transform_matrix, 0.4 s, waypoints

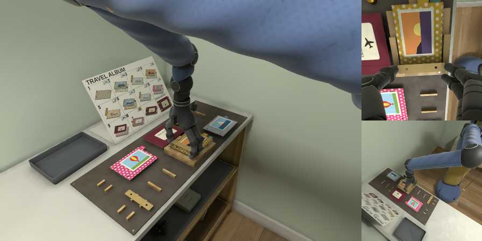R 562 -686 58, -1 1 -100, -89 45 2, 105, tips 0 -66 176, 15 62 178, -15 60 178. Base. Camera 358 16 633, 24 -81 -53, -96 -29 0
matrix: -0.448 -0.894 -0.015 0.562 -0.894 0.448 0.008 -0.686 -0.001 0.017 -1.000 0.058; gripper: 0.105; thumb: 0.000 -0.066 0.176; index: 0.015 0.062 0.178; middle: -0.015 0.060 0.178
base: 0.000 0.000 0.000

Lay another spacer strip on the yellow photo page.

matrix: -0.448 -0.894 -0.014 0.562 -0.894 0.448 0.008 -0.685 0.000 0.016 -1.000 0.049; gripper: 0.090; thumb: 0.000 -0.064 0.176; index: 0.015 0.058 0.178; middle: -0.015 0.061 0.178
base: 0.000 0.000 0.001
